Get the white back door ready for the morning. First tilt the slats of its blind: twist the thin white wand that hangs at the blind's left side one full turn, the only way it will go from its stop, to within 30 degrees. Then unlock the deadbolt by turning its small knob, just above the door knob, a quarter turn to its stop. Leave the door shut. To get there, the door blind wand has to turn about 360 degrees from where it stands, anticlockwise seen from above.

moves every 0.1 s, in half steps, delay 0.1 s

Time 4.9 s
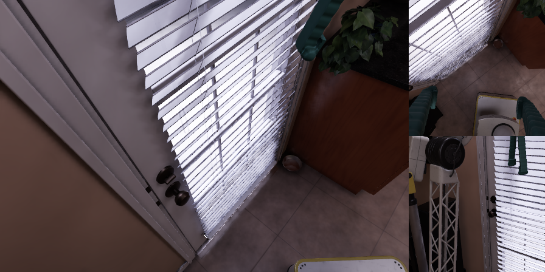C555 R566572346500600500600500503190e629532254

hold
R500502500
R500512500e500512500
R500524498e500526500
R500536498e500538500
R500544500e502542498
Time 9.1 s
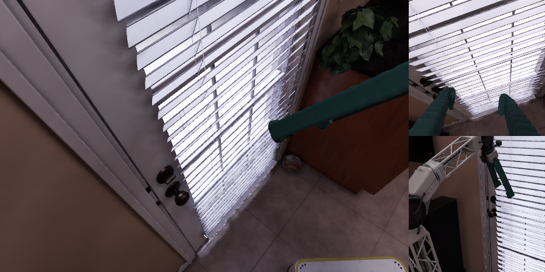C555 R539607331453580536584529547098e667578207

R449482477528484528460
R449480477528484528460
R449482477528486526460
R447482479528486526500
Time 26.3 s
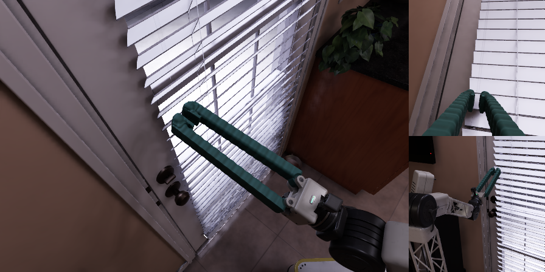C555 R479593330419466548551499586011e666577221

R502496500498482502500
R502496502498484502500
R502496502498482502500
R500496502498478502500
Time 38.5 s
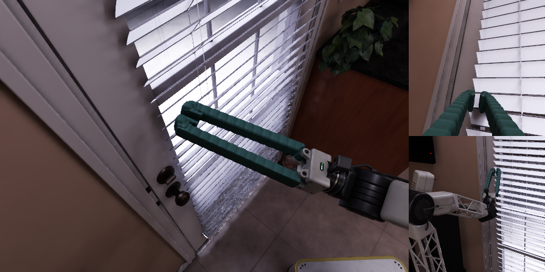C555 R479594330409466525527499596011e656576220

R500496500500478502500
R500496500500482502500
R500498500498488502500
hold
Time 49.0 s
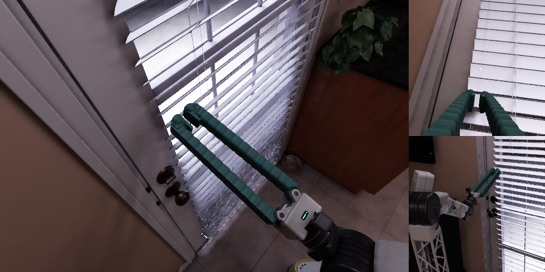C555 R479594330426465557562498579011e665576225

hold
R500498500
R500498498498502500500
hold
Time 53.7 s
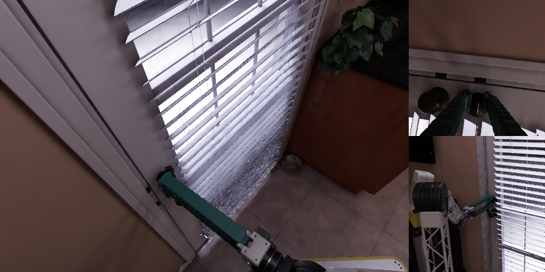C555 R457657322422506563496400504019e640575235

hold
R500504500500500500500
hold
hold
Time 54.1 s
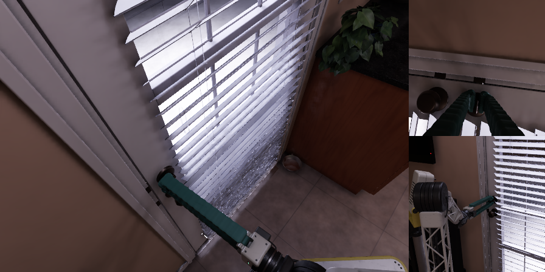C555 R457656322422505563496400503008e640575235

hold
hold
R500500500492500505500
R500498500485500511500
R500496502479500517500
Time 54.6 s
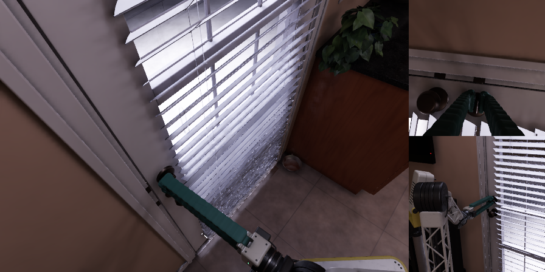C555 R457656322422504563499400506007e640575235

R500496502475500520500
R502496502473500522500
R502496500473500522500
R502496500473500522500
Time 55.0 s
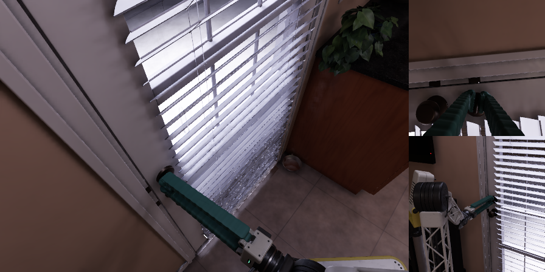C555 R457655322422503562515404523007e640575235

R502496502475500522500
R502496502475500522500
R502496502472500524500
R502496502472500524500
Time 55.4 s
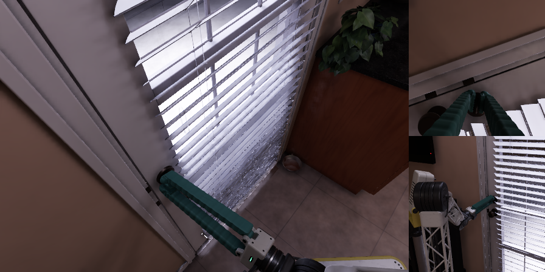C555 R457655323421500562531414540007e639575235

R502496502475500522500
R502498502479500519500
R502498502483500515510
R500498502490498507504
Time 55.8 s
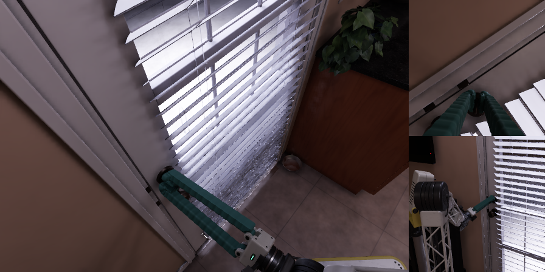C555 R457654323422498562544428553007e637575236

hold
R500500500
R502500500500500500500
hold
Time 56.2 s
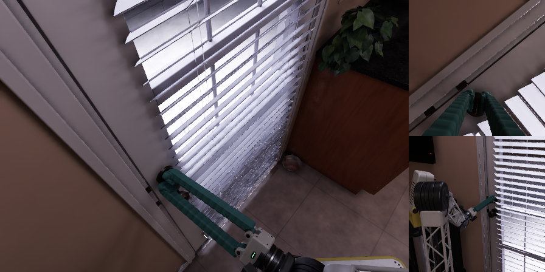C555 R457654323421499562545430556017e638575235

hold
hold
hold
R498494498
R496490498
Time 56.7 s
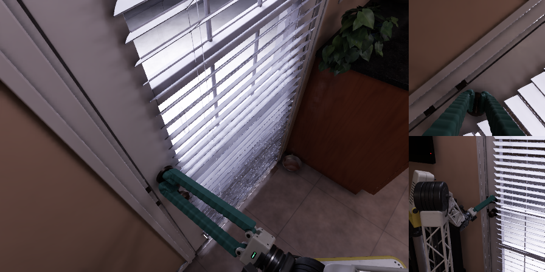C555 R457654323421498562545430556012e638575235

R498488496
R498486498
R500484500
R502482502
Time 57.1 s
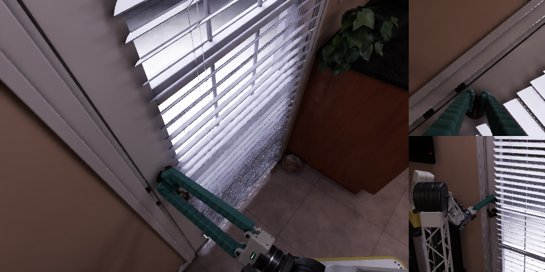C555 R457651323421499562545430556013e640575235

R504484502
R506486504
R508490506
R508492506
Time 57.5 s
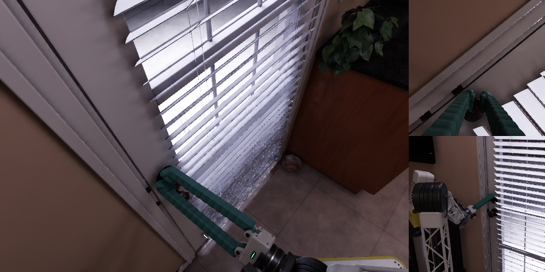C555 R457649323421499561545431556013e641575235

hold
hold
hold
R502498500
R500500496
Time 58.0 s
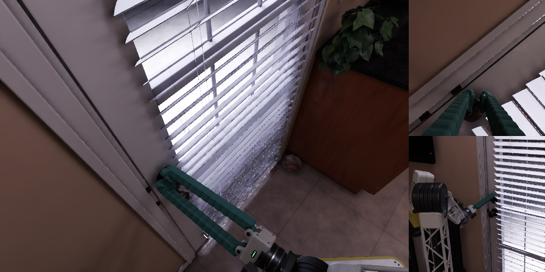C555 R457649323421499562545431556013e642575235

R507500488
R517500483500498500500
R530498476500494500500
R536496468500490498529
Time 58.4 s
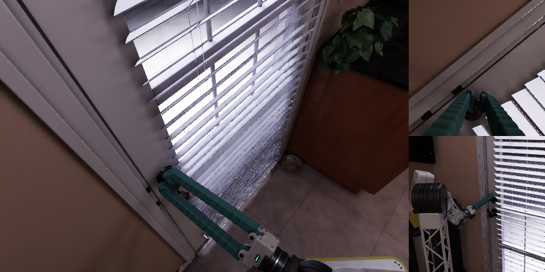C555 R461649320420498560544431557012e646575234

R545490461500488498500
R553486457500486500540
R557482457500486500540
R557480461498486498540
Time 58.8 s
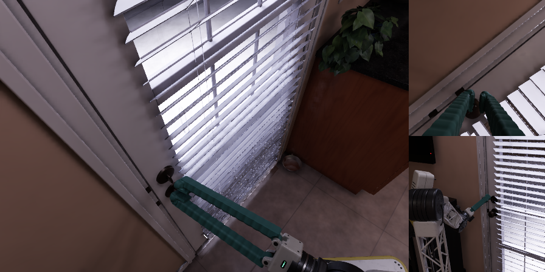C555 R471646311415498553539430560012e664576229

R550478467498488498540
R542478473500490500540
R527484482500492500540
R517488489500496500540
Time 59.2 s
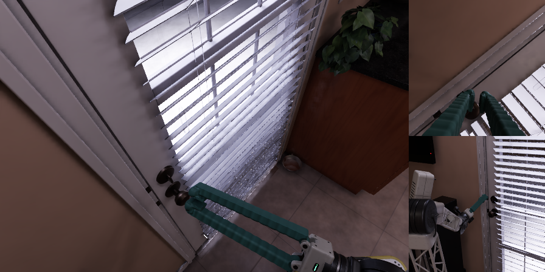C555 R480642305411498546534430563018e679579223

R508494497500498498540
R502498498500500498534
hold
hold
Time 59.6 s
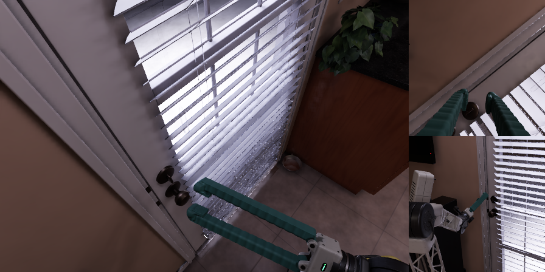C555 R481641304411499546533430563053e682579222

hold
hold
hold
hold
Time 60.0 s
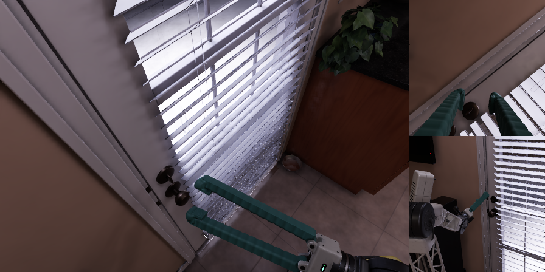C555 R481641304411499546533430563060e682579222

hold
hold
hold
hold
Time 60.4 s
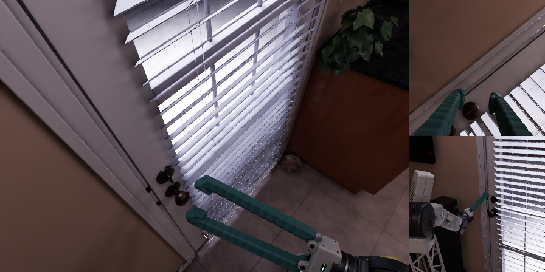C555 R481641304411499546533430563060e682579222

done
